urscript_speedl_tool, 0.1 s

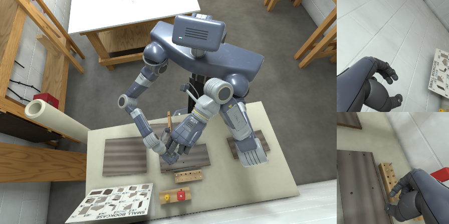R -61 1094 175, -1 100 2, 80 2 -59, 7, tips 15 31 125, 15 62 125, 6 44 75, -10 40 66, -21 39 60. L -19 602 124, -21 89 -41, 67 44 60, 30, tips 15 -25 124, 24 -69 125, 6 -69 125, -10 -40 66, -22 -39 59. Base. Camera 2031, -7 91 40, 100 8 0

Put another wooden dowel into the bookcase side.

speedl(in_tool([-0.023, 0.212, 0.120, -0.02, 0.01, 0.29]), a=5) # right
rq_move(237) # right
set_thumb([0.000, 0.000, 0.000]) # right
set_index([0.000, 0.000, 0.000]) # right
set_middle([0.000, 0.000, 0.000]) # right
set_ring([0.000, 0.000, 0.000]) # right
set_little([0.000, 0.000, 0.000]) # right
speedl(in_tool([0.000, 0.000, 0.000, 0.00, 0.00, 0.00]), a=5) # left
rq_move(175) # left
set_thumb([0.000, 0.000, 0.000]) # left
set_index([0.000, 0.000, 0.000]) # left
set_middle([0.000, 0.000, 0.000]) # left
set_ring([0.000, 0.000, 0.000]) # left
set_little([0.000, 0.000, 0.000]) # left
set_base([0.000, 0.000, 0.00])
